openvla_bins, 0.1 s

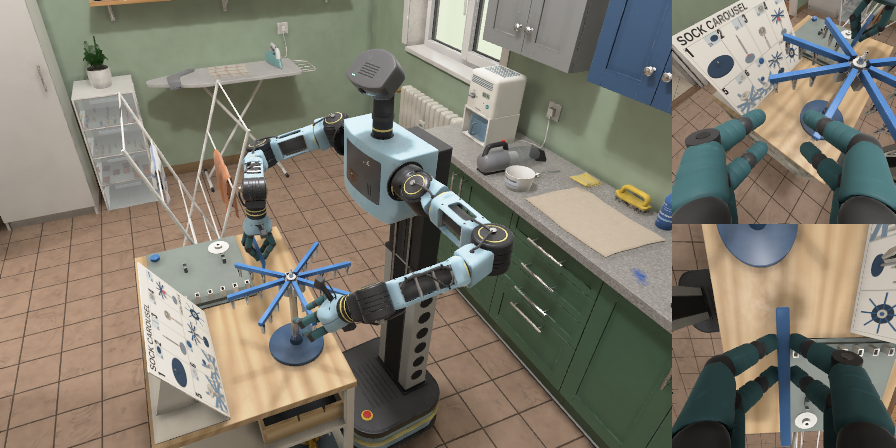R -238 90 1506, -1 87 50, -92 18 -34, 5, tips 19 -11 130, 19 10 131, -19 11 130, -19 -11 130. L -63 222 1128, -64 30 71, 54 -49 69, 34, tips 18 25 131, 19 -25 131, -19 -25 131, -19 25 131. Base. Camera 1155, -1 -82 -57

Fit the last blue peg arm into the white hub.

137 125 113 128 128 126 0 128 128 128 128 128 128 128 128 128 128 128 128 128 128 128 128 128 128 79 128 128 128 128 128 128 128 128 128 128 128 128 128 128 128
